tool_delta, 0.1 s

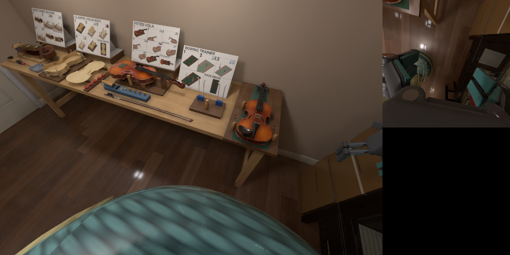R 586 506 245, 0 100 0, 90 0 -44, 112. Base. Head 26 51. Camera 772, 0 78 63, 100 0 0

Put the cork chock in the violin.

R502497500500500500500 B506500541
